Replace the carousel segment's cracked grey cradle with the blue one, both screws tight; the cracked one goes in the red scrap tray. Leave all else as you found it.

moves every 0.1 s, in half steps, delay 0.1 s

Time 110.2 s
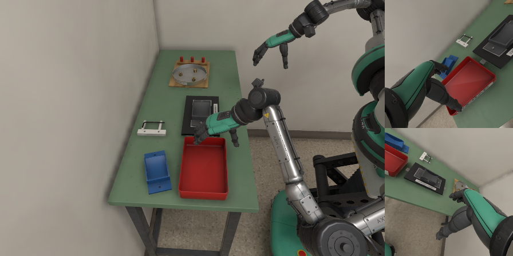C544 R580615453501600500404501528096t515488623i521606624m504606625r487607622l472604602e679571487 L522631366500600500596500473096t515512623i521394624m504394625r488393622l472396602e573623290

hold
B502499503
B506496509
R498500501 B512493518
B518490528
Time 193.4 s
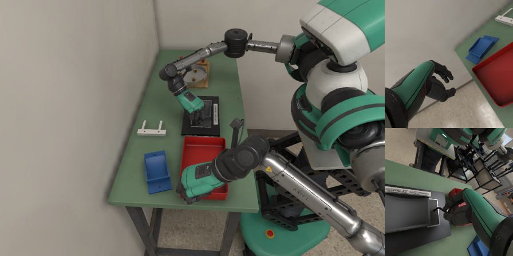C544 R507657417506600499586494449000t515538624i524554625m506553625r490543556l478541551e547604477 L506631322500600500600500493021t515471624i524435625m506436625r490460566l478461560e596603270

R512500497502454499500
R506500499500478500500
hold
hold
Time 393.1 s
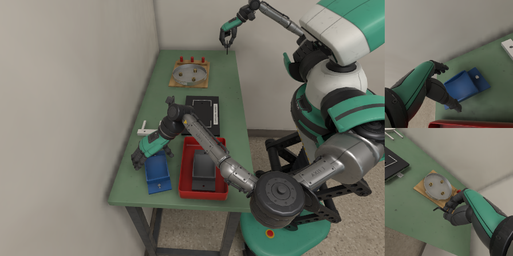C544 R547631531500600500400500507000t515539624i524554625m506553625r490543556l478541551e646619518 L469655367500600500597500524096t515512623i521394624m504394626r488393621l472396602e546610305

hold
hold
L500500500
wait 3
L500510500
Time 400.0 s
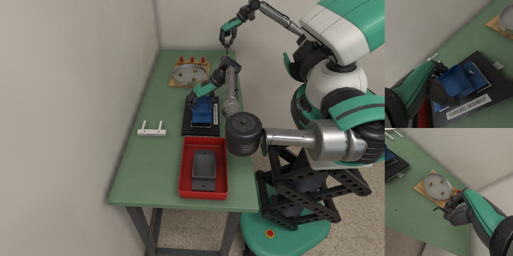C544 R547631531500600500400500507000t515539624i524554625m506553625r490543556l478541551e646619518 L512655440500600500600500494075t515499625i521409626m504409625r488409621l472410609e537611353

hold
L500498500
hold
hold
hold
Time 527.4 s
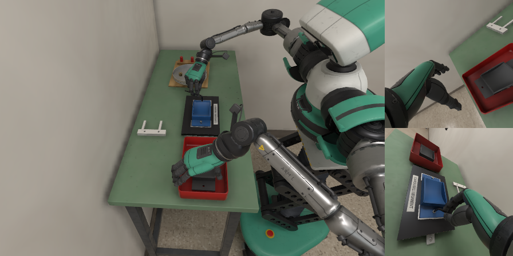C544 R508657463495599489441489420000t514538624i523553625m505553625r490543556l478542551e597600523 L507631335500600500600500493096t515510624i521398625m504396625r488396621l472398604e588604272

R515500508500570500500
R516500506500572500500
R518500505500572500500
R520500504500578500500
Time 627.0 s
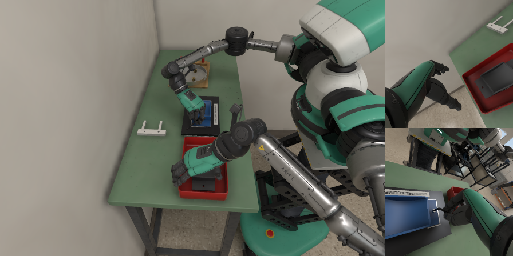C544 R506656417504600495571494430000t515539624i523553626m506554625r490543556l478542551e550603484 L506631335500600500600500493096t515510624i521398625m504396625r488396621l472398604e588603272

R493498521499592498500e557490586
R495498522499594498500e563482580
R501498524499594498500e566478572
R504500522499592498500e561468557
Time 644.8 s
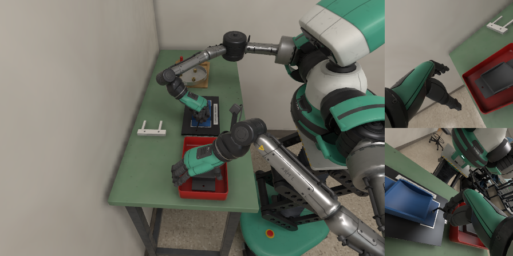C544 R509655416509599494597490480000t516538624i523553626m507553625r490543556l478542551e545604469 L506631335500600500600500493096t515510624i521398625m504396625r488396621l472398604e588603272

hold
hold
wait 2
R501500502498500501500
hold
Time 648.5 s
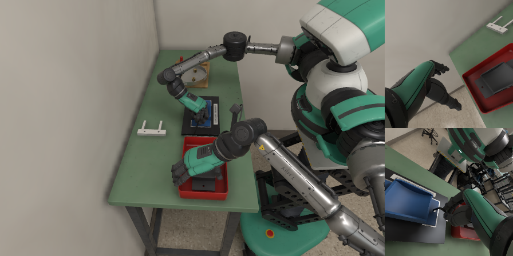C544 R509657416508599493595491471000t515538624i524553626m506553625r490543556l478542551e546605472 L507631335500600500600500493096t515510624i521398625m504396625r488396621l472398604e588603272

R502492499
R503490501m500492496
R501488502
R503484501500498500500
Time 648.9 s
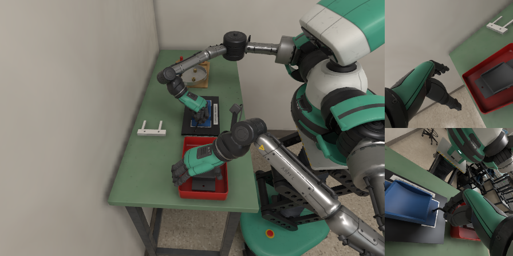C544 R509655416508599493595491471000t515538624i524553626m506553625r490543556l478542551e546604472 L507631335500600500600500493096t515510624i521398625m504396625r488396621l472398604e588603272

R505484502500494500500e500486500
R511486504500490500500
R513492505500488500500
R511496504500488500500
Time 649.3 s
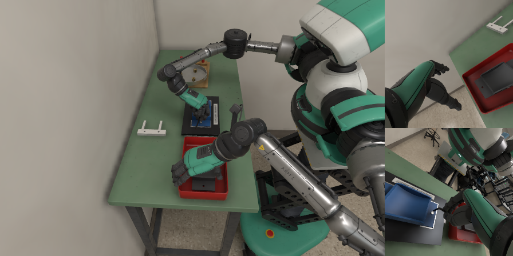C544 R510652417508599493596491474000t515538624i524553626m506553625r490543556l478542551e546602473 L507631335500600500600500493096t515510624i521398625m504396625r488396621l472398604e588603272

R508498503502492499500
hold
hold
hold
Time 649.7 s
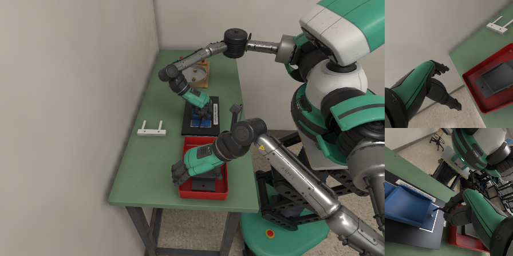C544 R512652417508599494598491480000t515538624i524553626m506553625r490543556l478542551e546602473 L507631335500600500600500493096t515510624i521398625m504396625r488396621l472398604e588603272

hold
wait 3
R494510496497502499500
R488520493496504500500
R488518494496504500500
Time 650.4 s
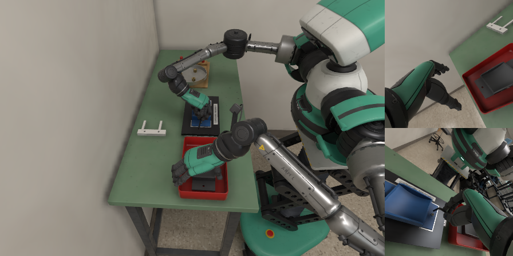C544 R511653417509599493597490479000t515538624i524553626m506553625r490543556l478542551e546603472 L507631335500600500600500493096t515510624i521398625m504396625r488396621l472398604e588603272

R494508496
R497502499498502501500
hold
hold
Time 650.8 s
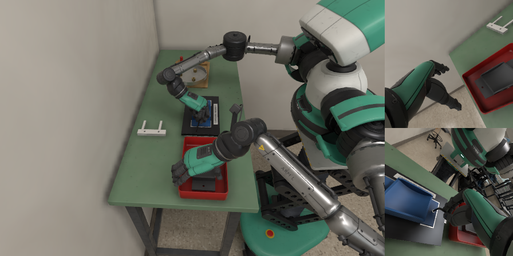C544 R509655416509599491597490478000t515538624i524553626m506553625r490543556l478542551e545604471 L507631335500600500600500493096t515510624i521398625m504396625r488396621l472398604e588603272

R500500500
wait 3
R502500499
R501502497
R501502497
R502502499t503516495i498491497
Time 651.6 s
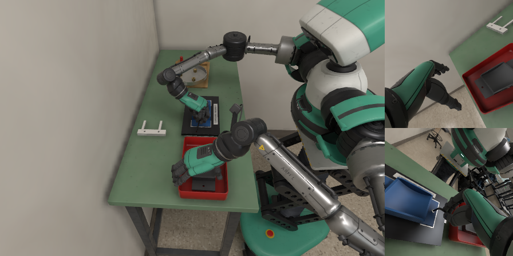C544 R509656416508599491597490478000t515538624i524553626m506553625r490543556l478542551e545604471 L507631335500600500600500493096t515510624i521398625m504396625r488396621l472398604e588603272

R502502499500494500500
R502500499500490500500
R500500500500500500500
R500500500500508500500
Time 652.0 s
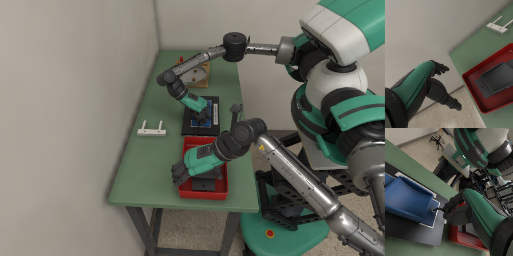C544 R510656415509599491598490481000t516538625i525553626m506553625r490543556l478542551e545605470 L507631335500600500600500493096t515510624i521398625m504396625r488396621l472398604e588603272

R503502501500496500500
R504502500500484500500
R500500500500498500500e498494496
R496500500500518500500
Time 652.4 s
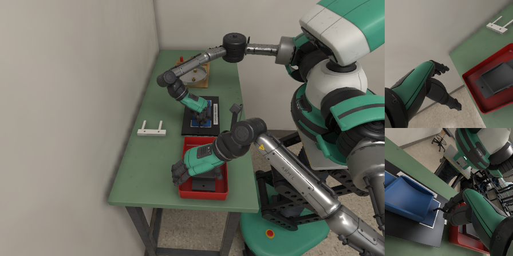C544 R510657416509599492598490485000t516538625i525553626m506553625r490543556l478542551e545605470 L507631335500600500600500493096t515510624i521398625m504396625r488396621l472398604e588603272

R499500503500506500500
R505502502500486500500
R503502501500492500500
R498500501500512500500
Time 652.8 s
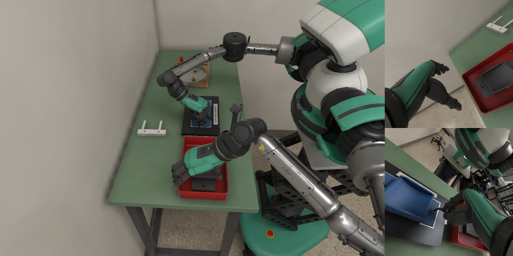C544 R510657416509599492598490484000t515538625i525553626m506553625r490543556l478542551e545605470 L507631335500600500600500493096t515510624i521398625m504396625r488396621l472398604e588603272

R495500503500524500500
R495500504500526500500
R497498504500516500500
hold
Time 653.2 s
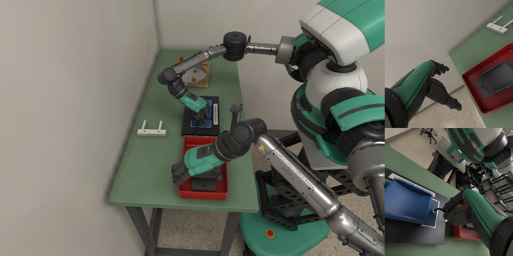C544 R509657416507599491594490468000t515538625i525552626m506553625r490543556l478542551e546605473 L507631335500600500600500493096t515510624i521398625m504396625r488396621l472398604e588603272

hold
hold
hold
hold
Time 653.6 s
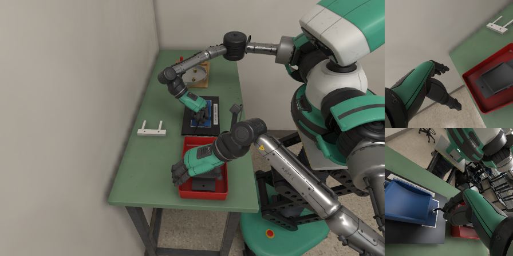C544 R509657416507599491594490468000t515538625i525552626m506553625r490543556l478542551e546605474 L507631335500600500600500493096t515510624i521398625m504396625r488396621l472398604e588603272

R496500502500520500500e503496514
R491500504502542499500
R487500511501566497500
R486500513501584497500e535498581
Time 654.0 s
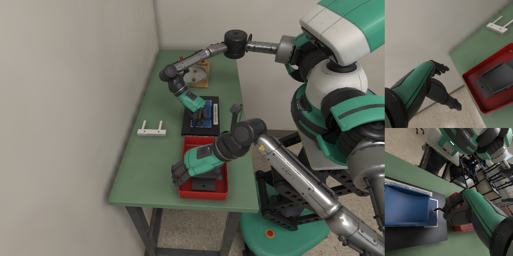C544 R507657416506599490585490449000t515538625i525552626m506553625r490543556l478542551e547605477 L507631335500600500600500493096t515510624i521398625m504396625r488396621l472398604e588603272

R486498518501592497500e546492591
R490498520501594497500e555490591
R493498523499594498500t503517493i497491496m499493496e562488588
R496500524498594496500e567482579
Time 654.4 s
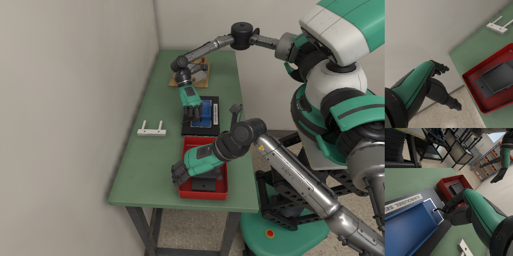C544 R504657420500599490534491407000t515538625i525553626m506553625r490543556l478542551e556604495 L506631335500600500600500493096t515510624i521398625m504396625r488396621l472398604e588603272

R500500522498594496500
R504500522499592498500
R509498518499582498500e552456539
R509498514498572496500e536448520
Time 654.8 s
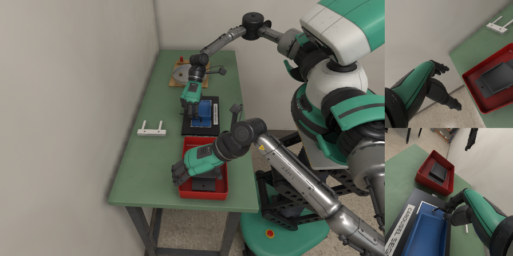C544 R504657425495600492467490406000t516538624i525553626m506553625r490543556l478542551e570599509 L507631335500600500600500493096t515510624i521398625m504396625r488396621l472398604e588603272

R510500511498566496500e529452515
R512500510497562499500e522456505
R513500509500560500500e514468502
R515500508500562500500e507484501
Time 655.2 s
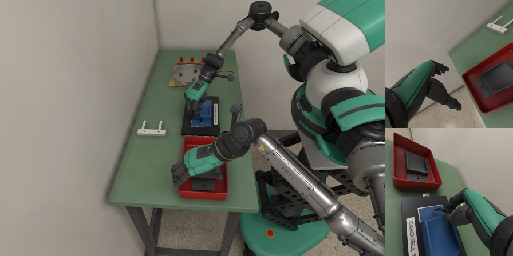C544 R506657428493600493427490432000t515538624i525553626m506554625r490543556l478542551e577589512 L507631335500600500600500493096t515510624i521398625m504396625r488396621l472398604e588603272

R517500507499572498500e492498493
R519500506500582500500e477500485
R521500503500588500500e456492464
R520500499500592500500e437484444 Le498506501
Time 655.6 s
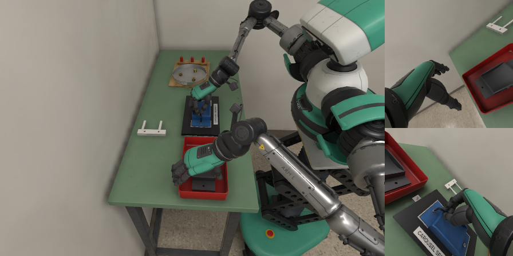C544 R510657430491600497402490481000t516538624i525553626m506553625r490543556l478542551e576587511 L507631335500600500600500493096t515510624i521398625m504396625r488396621l472398604e588603272

R520498495502594499500i496489496m500493497e426482425
R521500492502594499500e423488410
R521498488502594499500e427494404
R520500486504594498500e434502401
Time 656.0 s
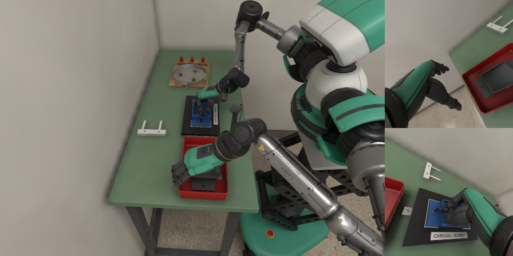C544 R514657429491600503413490548000t515538624i523553626m506554625r490543556l478542551e562585497 L507631335500600500600500493096t515510624i521398625m504396625r488396621l472398604e588604272

R518500482503592496500t503516494i499490496e449484394 Le500500500
R515500480501590497500e467462391
R508498480502576499500e481460407
R504498485501556497500e493468430
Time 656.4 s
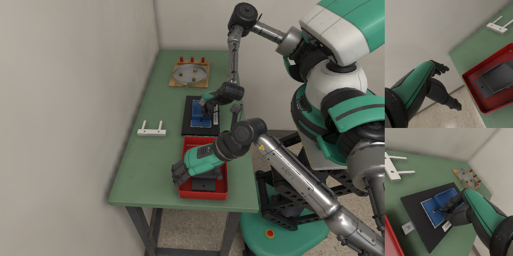C544 R517657426495600508461490592000t515538624i525552626m506554625r490543556l478542551e551581476 L507632335500600500600500493096t515510624i521398625m504396625r488396621l472398604e588604272

R500498491501532497500e498478454
hold
R499498498500502500500
hold
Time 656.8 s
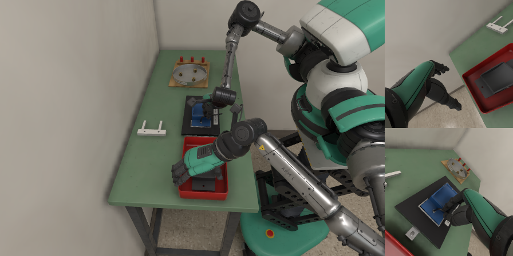C544 R518657425498599510480490597000t515538624i525552626m506554625r490543556l478542551e550576467 L507631335500600500600500493096t515510624i521398625m504396625r488396621l472398604e588604272

hold
hold
R500498500
R500496500
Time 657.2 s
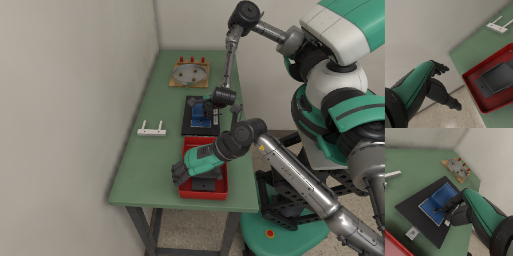C544 R518657425498599510480490597000t515538624i525552626m506554625r490543556l478542551e550576467 L507631335500600500600500493096t515510624i521398625m504396625r488396621l472398604e588604272

R500492500
R500490500i496490495
R501488502500498500500
R500488504500480500500
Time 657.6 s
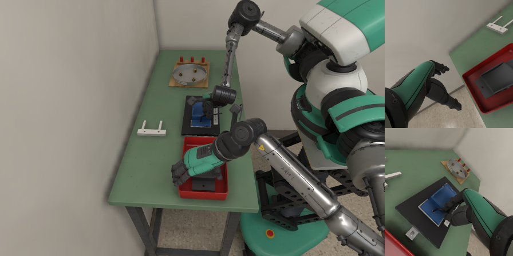C544 R517655425498600510480490597000t515538624i524552626m506554625r490543556l478542551e551576467 L507631335500600500600500493096t515510624i521398625m504396625r488396621l472398604e588604272

R498490510501458502500
R494492519499426503500e531474559
R489494523498400501500e548472590
R486494522500388500500e561482608
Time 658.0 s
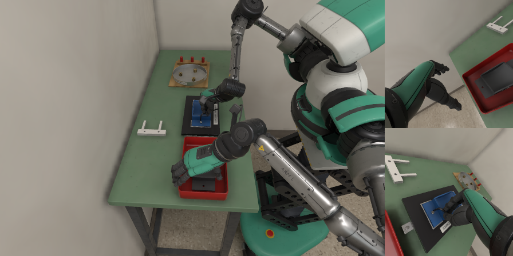C544 R516653427494600508442490581000t515538624i523553625m506554625r490543556l478542551e554572474 L506631335500600500600500493096t515510624i521398625m504396625r488396621l472398604e588603272

R482494518501384502500e572500616
R478492510499382503500e579534626
R476494505499384503500e578560620
R479496503499398503500e566552586
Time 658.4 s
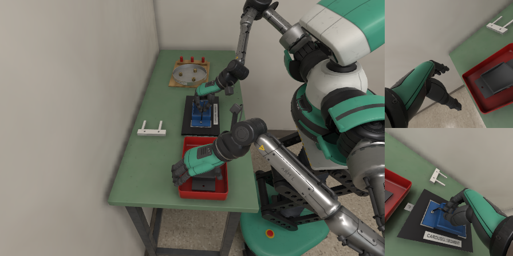C544 R512653430491600501401491509000t515538624i523553625m506554625r490543556l478542551e569573498 L507631335500600500600500493096t515510624i521398625m504396625r488396621l472398604e588604272

R482498500499412503500i498491497e548524548
R484498494498420501500
R485496492498430501500
R485496492498438501500e497522508
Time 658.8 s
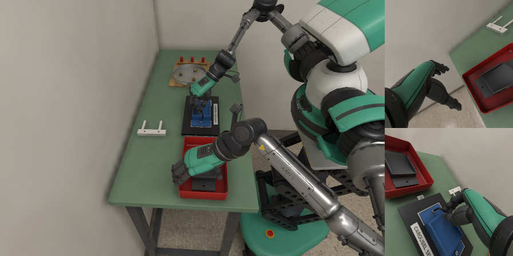C544 R509653429493600495416491447000t515538624i523553626m506554625r490543556l478542551e579579510 L507631335500600500600500493096t515510624i521398625m504396625r488396621l472398604e588604272

R486498494498442501500e488552512
R488498494498442501500e485568514
R491500491498434501500e472584502
R493498486498424501500e458584487
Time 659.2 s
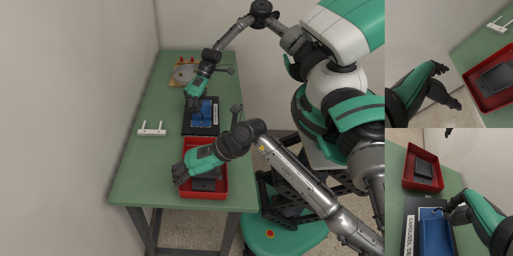C544 R506652427495600492447491416000t515538624i523553626m506553625r490543556l478542551e577588512 L507631335500600500600500493096t515510624i521398625m504396625r488396621l472398604e588604272

R496500482498414501500e447568468
R498498477500400500500e429542441
R502500472500390500500e417526416
R508502471500384500500e418516400
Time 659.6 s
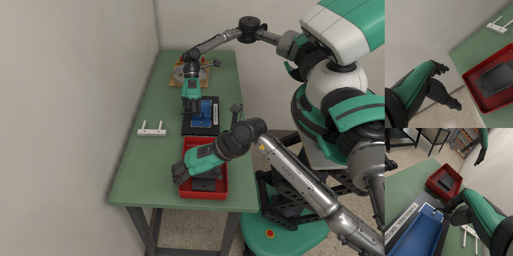C544 R506652423502600491512490401000t515538624i523553626m506553625r490543556l478542551e565601505 L507631335500600500600500493096t515510624i521398625m504396625r488396621l472398604e588604272

R515502475501382502500t501516494e426508389
R521502479501382502500e438498386
R523500482503390501500e454486391
R519500489503416501500e469488417
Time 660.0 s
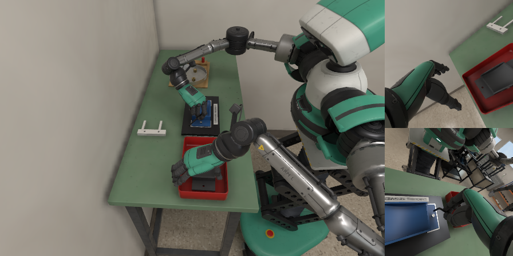C544 R509652418509599493583489445000t515538624i523553626m506554625r490543556l478542551e550604483 L506631335500600500600500493096t515510624i521398625m504396625r488396621l472398604e588604272

R513500496503444501500e485492450
R507500501504472503500
hold
R501500502503500501500
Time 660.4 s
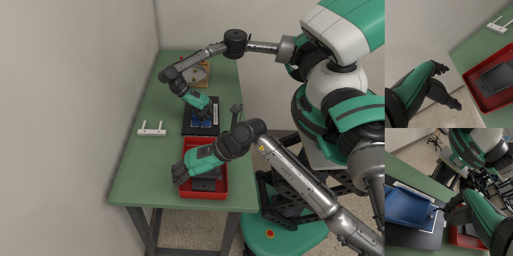C544 R512652417510599497597490477000t515538624i523553626m506554625r490543556l478542551e546602472 L507631335500600500600500493096t515510624i521398625m504396625r488396621l472398604e588604272

hold
hold
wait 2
R491508500498500501500
R485518496494498501500
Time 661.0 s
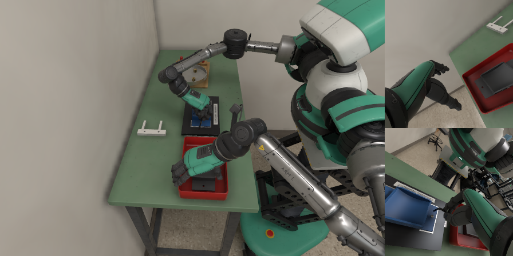C544 R512652417510600498597490477000t515538624i523553626m506554625r490543556l478542551e546602471 L507631335500600500600500493096t515510624i521398625m504396625r488396621l472398604e588604272

R487516495494498501500
R492508497
hold
hold
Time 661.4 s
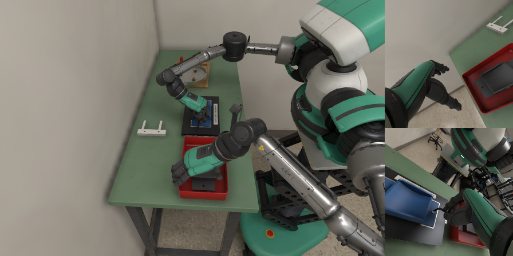C544 R509655416509599495597490478000t515538624i523553626m506554625r490543556l478542551e545604469 L506631335500600500600500493096t515510624i521398625m504396625r488396621l472398604e588604272

hold
hold
hold
R500500500
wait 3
R502500499
R502502499
R502504499
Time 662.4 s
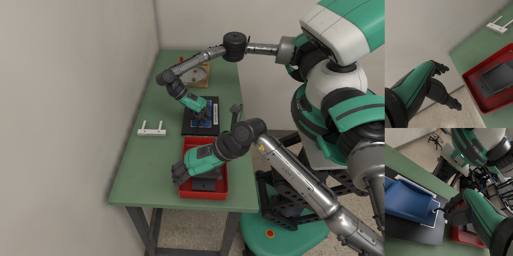C544 R509655416509599495597490478000t515538624i523553626m506554625r490543556l478542551e545604469 L507631335500600500600500493096t515510624i521398625m504396625r488396621l472398604e588604272

R502502499
R502500499498494501500
R502500499498492501500
R500500500500500500500
